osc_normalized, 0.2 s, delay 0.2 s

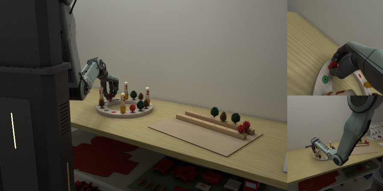R 712 70 56, 15 -3 -99, 96 -22 16, 26, tips 19 33 149, 31 79 150, 8 79 150, -14 51 67. Base. Camera -813 -559 506, 93 26 -26, 27 -96 1

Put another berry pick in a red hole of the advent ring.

[0.000, 0.000, 0.000, 0.000, 0.000, 0.000, 0.49, 0.000, 0.000, 0.000, 0.000, 0.000, 0.000, 0.000, 0.000, 0.000, 0.000, 0.000, 0.000, 0.000, 0.000, 0.000]
